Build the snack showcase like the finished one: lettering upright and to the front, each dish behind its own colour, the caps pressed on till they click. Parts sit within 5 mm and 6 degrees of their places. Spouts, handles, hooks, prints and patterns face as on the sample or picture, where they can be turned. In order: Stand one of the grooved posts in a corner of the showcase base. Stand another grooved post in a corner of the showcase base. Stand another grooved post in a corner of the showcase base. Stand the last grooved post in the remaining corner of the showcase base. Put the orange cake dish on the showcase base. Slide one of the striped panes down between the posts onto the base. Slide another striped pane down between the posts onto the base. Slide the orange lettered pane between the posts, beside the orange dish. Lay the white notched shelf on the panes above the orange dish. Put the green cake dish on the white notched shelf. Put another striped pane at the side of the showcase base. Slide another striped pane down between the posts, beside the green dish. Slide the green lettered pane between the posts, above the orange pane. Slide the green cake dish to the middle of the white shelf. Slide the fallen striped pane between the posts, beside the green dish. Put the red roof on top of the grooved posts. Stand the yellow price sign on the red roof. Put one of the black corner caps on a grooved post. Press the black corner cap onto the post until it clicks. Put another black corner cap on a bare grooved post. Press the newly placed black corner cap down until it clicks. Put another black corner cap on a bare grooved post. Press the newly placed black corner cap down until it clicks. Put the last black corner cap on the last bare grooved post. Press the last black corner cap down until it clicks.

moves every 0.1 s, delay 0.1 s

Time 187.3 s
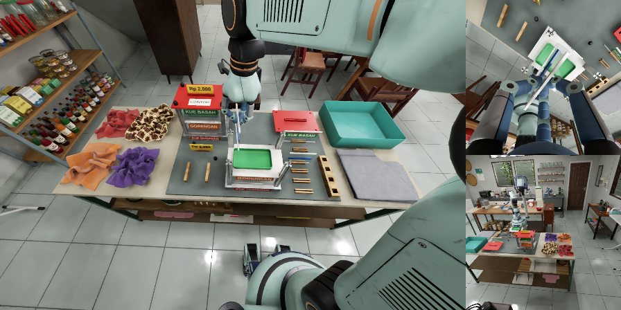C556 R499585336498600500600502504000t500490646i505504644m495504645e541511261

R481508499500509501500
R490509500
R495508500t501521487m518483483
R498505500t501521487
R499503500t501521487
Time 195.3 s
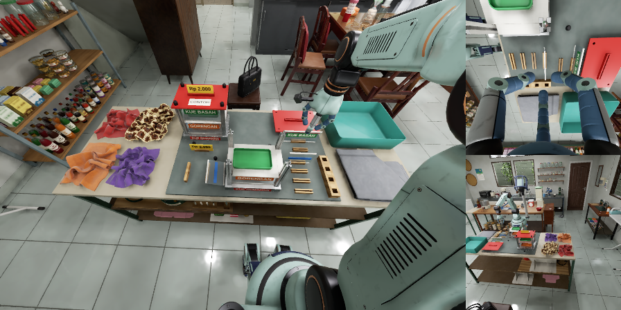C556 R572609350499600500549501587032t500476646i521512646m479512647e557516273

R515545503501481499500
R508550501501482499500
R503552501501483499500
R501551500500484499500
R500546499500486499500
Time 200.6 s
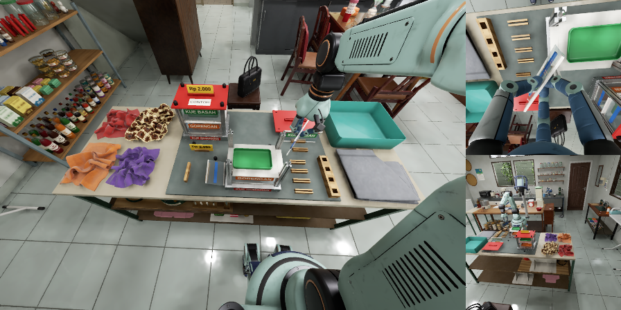C556 R554600340502600500416502555000t500490646i506504645m495504646e551509258

R481470492499482500500
R482474492500482500500
R485482493500482500500
R488489495499482500500
R492496497499484500500
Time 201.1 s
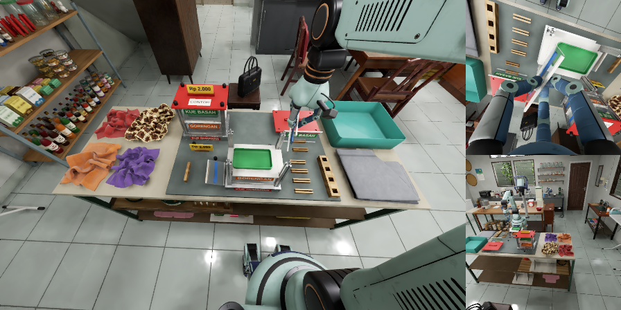C556 R545587335503600500403503523000t500490646i506504645m495504646e550507251

R496501498500488500500
R498503499500492500500
R499503500500495500500
R500503500500497500500
R500502500500498500500
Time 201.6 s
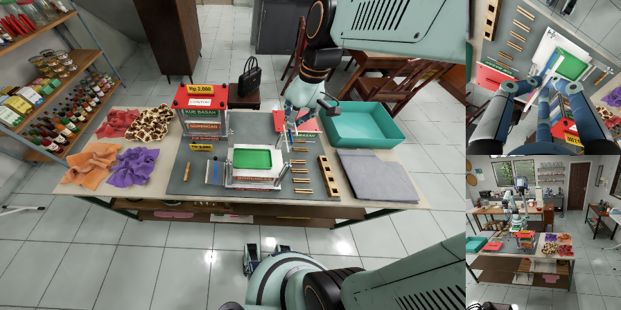C556 R544588335503600500400503505000t500490646i506504645m495504646e550507251

hold
hold
hold
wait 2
R504504497
R508508495
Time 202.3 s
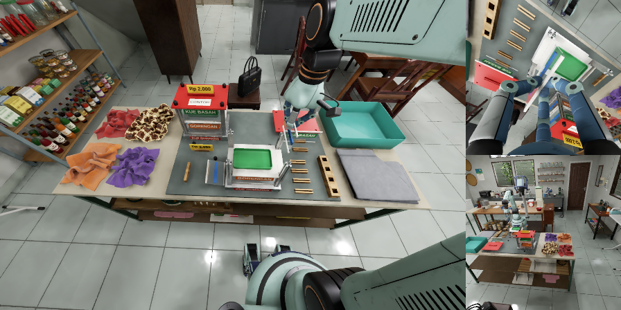C556 R544589334503600500400503504000t500490646i506504645m495504646e550507250

R508512495
R506514497
R503514498
R501511499
R500509500
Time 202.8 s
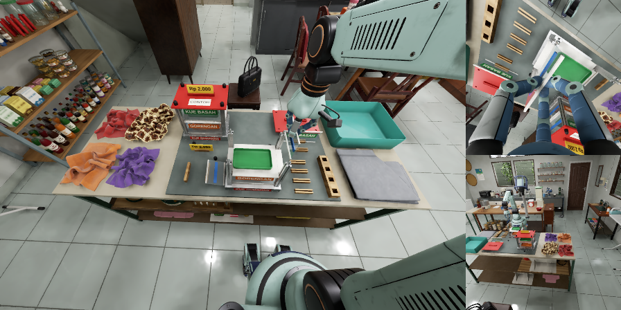C556 R547596332503600500400503504000t500490646i506504645m495504646e550507250

R500507500
R500504500
hold
R500500500
hold
R500501500
R500506500
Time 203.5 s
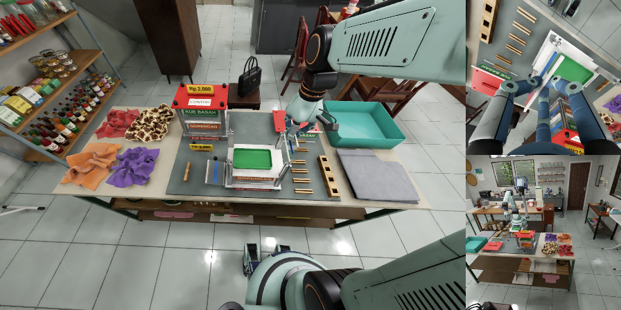C556 R547598332503600500400503504000t500490646i506504645m495504646e550507251

R500513500
R500522500499501501500
R500528500
R500529500500500500500
R500527500
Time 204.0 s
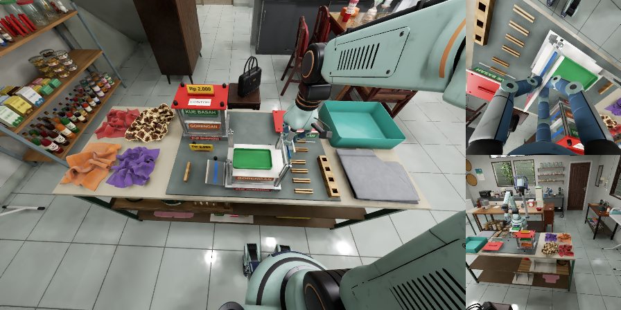C556 R547610332503600499400503504000t500490646i506504645m495504646e550509256

R500521500
R500514500
R500511500
R500509500
R500505500
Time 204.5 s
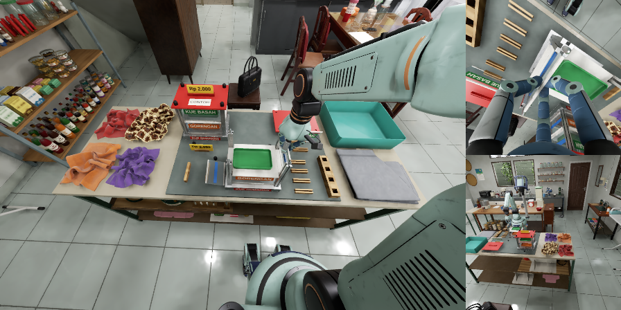C556 R547618332503600499400503504000t500490646i506504645m495504646e550510260

hold
hold
hold
Rt500510495i488493492m513492492
Rt500499500i499500500m501500500
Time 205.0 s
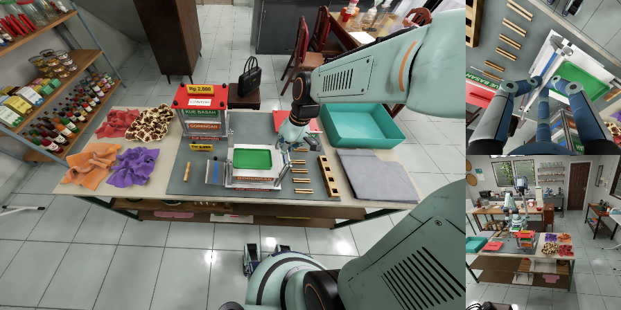C556 R547619332503600499400503504000t500490646i506504645m495504646e550510260

Rt500498500i502501500m498501500
Rt500496500i503502500m497502500
Rt500492500i508504500m490505500
Rt500490500i508504501
Rt500495500i507504501m492504500
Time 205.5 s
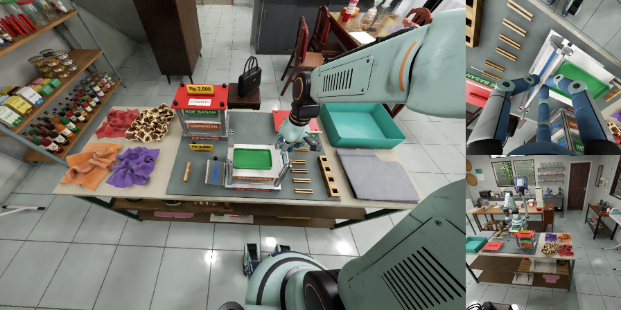C556 R547619332503600499400503504017t500481646i513508646m488508646e550510260

hold
Ri502501500m497501500
hold
Ri501500500
hold
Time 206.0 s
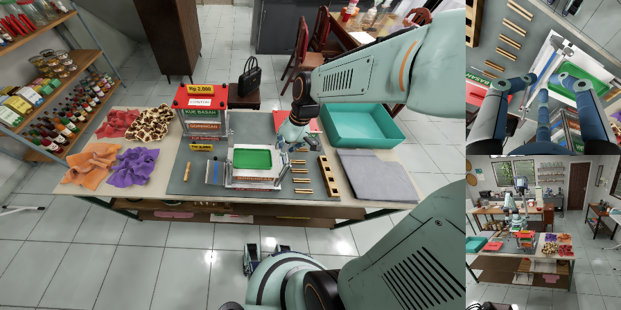C556 R547619332503600499400503504024t500480646i517510646m483510646e550510260

hold
R500492500t500496500i504502500m497502500
R500484500
R500482500500502500500
R501484501500506500500
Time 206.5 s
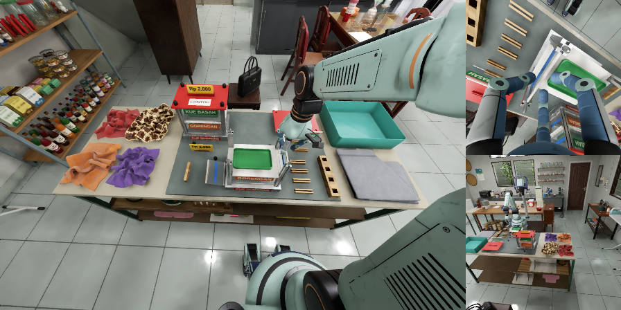C556 R547612332503600500400503507031t500476646i520512646m480512646e550509258

R502484503500511500500m499500500
R504486506500515500500
R507489509500518500500
R510493513500519500500
R514498517500519500500
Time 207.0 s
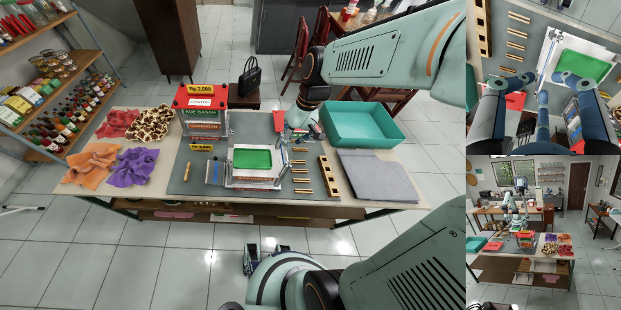C556 R551606337503600499407503537032t500476646i521512647m479512646e550509258

R517502521500519501500
R520507525501518501500
R523512528501518500500
R525515530500518500500
R526518532501518500500
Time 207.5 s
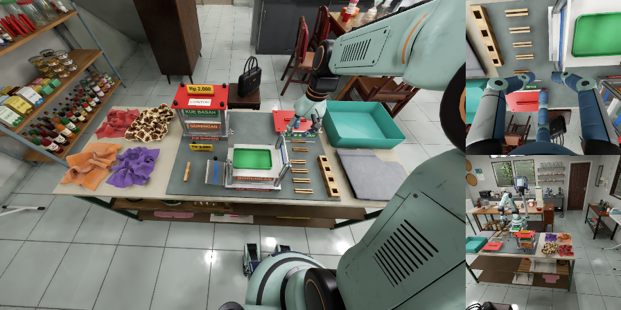C556 R562612352501600499425502567032t500476646i521512647m479512646e553515272

R525519531501519500500
R523517528501519499500
R522517527501518499500
R521517526501518500500
R522518527501519500500
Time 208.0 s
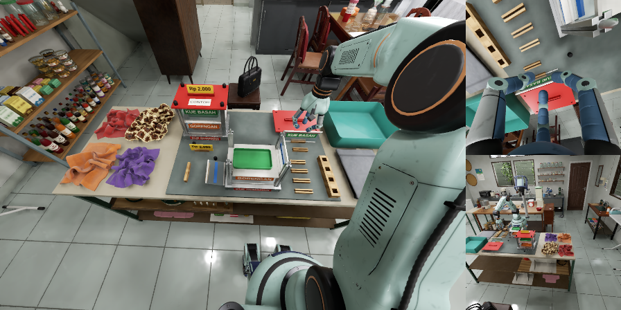C556 R575621368501600499454501589032t500476646i521512647m479512646e559526288

R523518528501518500500
R524520529501517500500
R524523530501518500500
R520523526501518500500
R515520519501517500500
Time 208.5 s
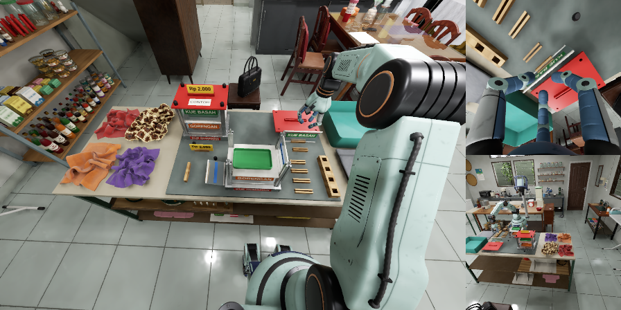C556 R586631382500600499483501598032t500476646i521512647m479512646e566542302

R510516511501515500500
R505512506501511500500
R502508503501507500500
R501506501500505500500
R500503500500503500500
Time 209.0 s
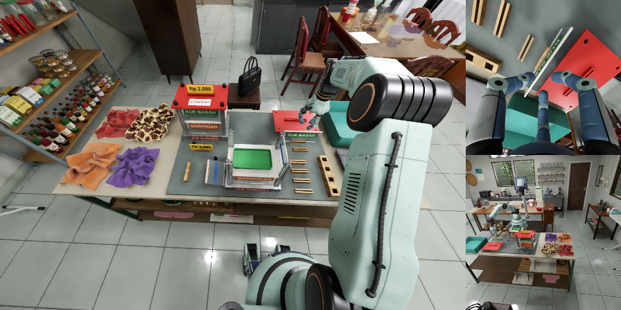C556 R589638385500600500502500600032t500476646i521512647m479512646e568548306

R500501500
R500500500500501500500
hold
hold
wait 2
R498506500
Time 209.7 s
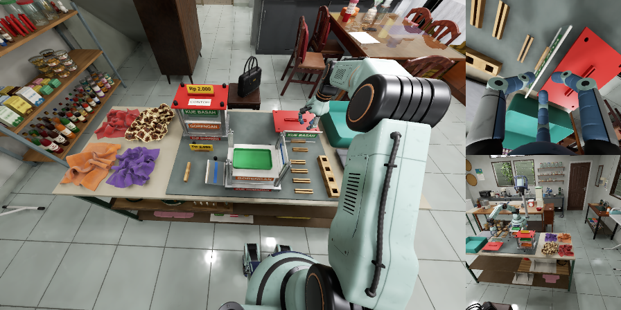C556 R589638385500600500504500600032t500476646i521512647m479512646e569548306

R496511500
R495515500
R495518500
R497519499
R499518500
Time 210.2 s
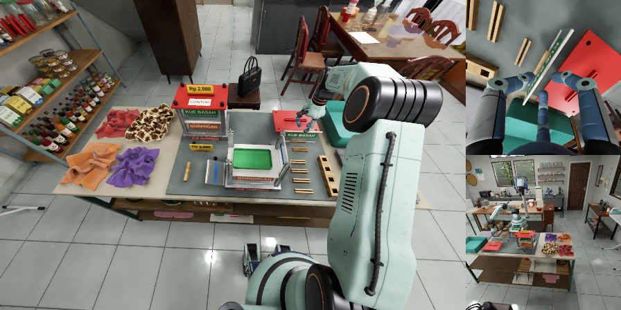C556 R587645385500600500504500600032t500476646i521512647m479512646e568551308

R500514500
R500512500
hold
hold
R500500500
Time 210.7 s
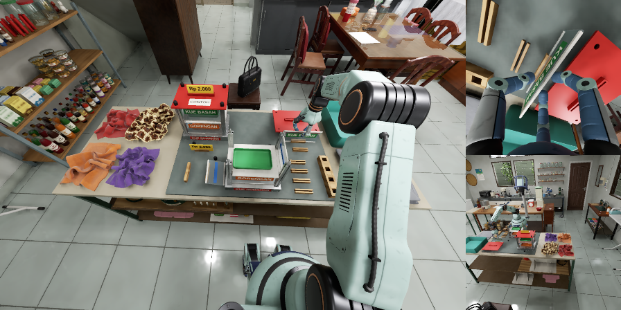C556 R587651385500600500504500600032t500476646i521512647m479512646e568553309

hold
R500500500t500504500i496498500m504498500
hold
Rt500504500i496498500m504498500
Rt500504500i496498500m504498500
Rt500504500i496498500m504498500
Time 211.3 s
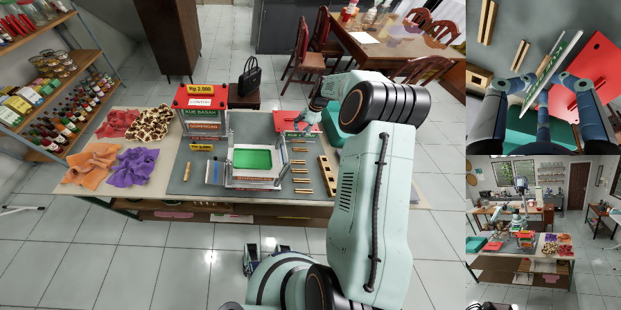C556 R587651385500600500504500600023t500480646i517510647m483510646e568553309

Rt500504500i496497500m504498500
Rt500504500i496497500m504497500
Rt500504500i496497500m504497500
Rt500504500i495498500m504497500
Rt500504500i495498500m505498500
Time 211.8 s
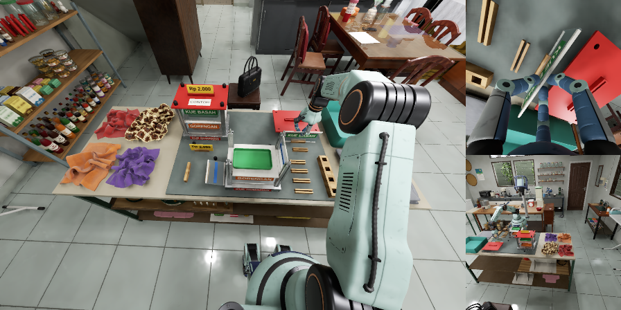C556 R587651385500600500504500600011t500486646i512506647m488506647e568553309

Rt500504500i495497500m505498500
Rt500499500i495497500m505497500
Rt500501500i498498499m501499499
Rt500509495i490493492m510493493
Rt500518490i481489485m519489485
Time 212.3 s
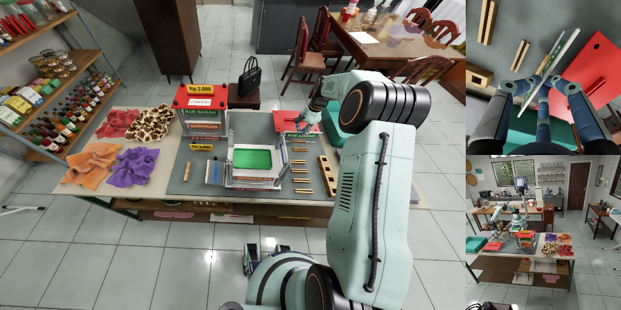C556 R587651385500600500504500600004t500487647i507504647m493505647e568553309

Rt500522486i476485479m525485479
Rt500521488m524486481
Rt500520488i477486481m523486481
hold
hold
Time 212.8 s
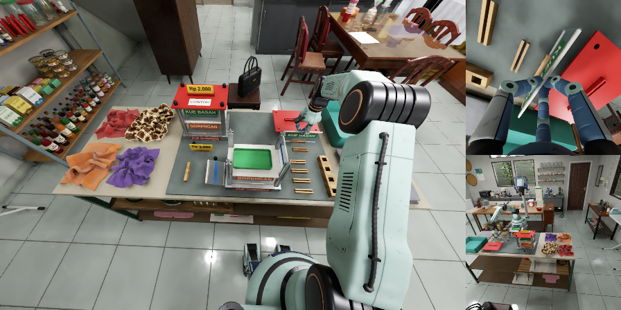C556 R587651385500600500504500600000t500490646i505504645m495504645e568553309

R500492500
R500482500
R500471500
R500464500
R500454500
